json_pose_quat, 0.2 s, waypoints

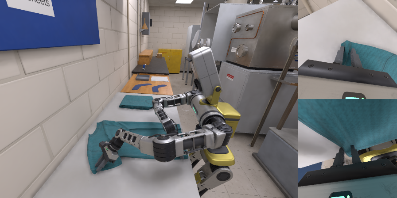R 180 140 867, -46 12 -88, -23 -97 -1, 22. L 644 265 868, 55 41 -73, 59 -81 0, 22. Base. Camera 365 760 1501, 4 -91 -41, -100 -6 4
{"right": {"position": [0.180, 0.140, 0.867], "rotation": [0.032, -0.963, 0.114, 0.242], "gripper": 0.022}, "left": {"position": [0.644, 0.265, 0.868], "rotation": [0.115, -0.884, -0.288, -0.350], "gripper": 0.022}, "base": [0.000, 0.000, 0.000]}

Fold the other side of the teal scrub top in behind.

{"right": {"position": [0.179, 0.136, 0.865], "rotation": [0.027, -0.964, 0.114, 0.240], "gripper": 0.016}, "left": {"position": [0.645, 0.262, 0.865], "rotation": [0.114, -0.885, -0.288, -0.347], "gripper": 0.016}}
